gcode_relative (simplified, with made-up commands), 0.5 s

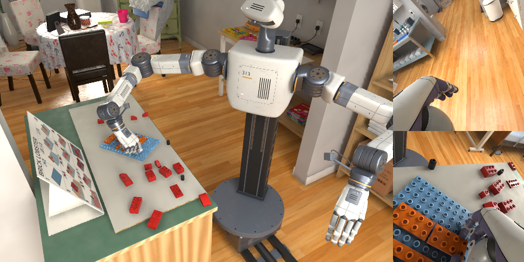R 439 -465 19, -4 -20 -98, 2 98 -20, 15, tips 16 26 107, 18 66 108, 7 45 63, -10 42 56, -22 41 51. L 565 395 127, 0 0 -100, -98 17 0, 96, tips 15 12 123, 21 -106 124, 4 -106 125, -13 -107 122, -28 -104 102. Base. Camera 1258 263 888, -73 -35 -58, -43 90 -1

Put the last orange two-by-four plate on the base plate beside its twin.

T1 G91 G1 X-2.0 Y-0.2 Z1.0 A0.9 B1.2 C-1.5 S0.1
